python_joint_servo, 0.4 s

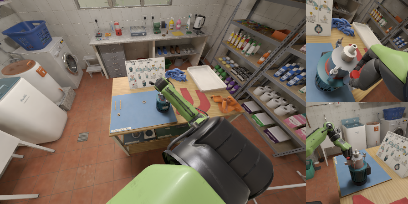R joints 10 36 102 -103 75, 458 -454 255, 0 0 -100, 20 -98 0, 15, tips 17 26 124, 15 68 126, 6 45 70, -10 42 62. Torso joints 920. Base. Head -38 52. Camera 109 -47 849, 49 -38 -79, -62 -79 0
arm.servo_j([0.175, 0.632, 1.772, -1.792, 1.310])
arm.gripper.move(0.015)
arm.move_thumb(0.017, 0.026, 0.124)
arm.move_index(0.015, 0.068, 0.126)
arm.move_middle(0.006, 0.045, 0.070)
arm.move_ring(-0.010, 0.042, 0.062)
torso.move(0.920)
base.move(0.000, 0.000, 0.000)
head.move(-0.666, 0.906)

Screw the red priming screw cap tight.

arm.servo_j([0.176, 0.632, 1.772, -1.796, 1.316])
arm.gripper.move(0.007)
arm.move_thumb(-0.001, 0.033, 0.124)
arm.move_index(0.033, 0.061, 0.126)
arm.move_middle(0.006, 0.045, 0.069)
arm.move_ring(-0.010, 0.042, 0.061)
